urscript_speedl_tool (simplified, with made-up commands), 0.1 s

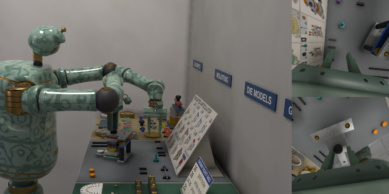R -138 426 1480, 0 100 0, -37 0 -93, 39. L 53 469 1551, -1 98 -20, -100 -1 3, 39. Base. Camera 1426, 1 19 98, 100 -3 0

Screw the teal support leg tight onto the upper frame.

right: speedl(in_tool([0.007, 0.188, 0.005, 0.00, 0.00, 0.08]), a=5)
right: rq_move(166)
left: speedl(in_tool([0.202, -0.029, 0.091, 0.00, 0.00, 0.00]), a=5)
left: rq_move(166)
set_base([0.000, 0.000, 0.00])
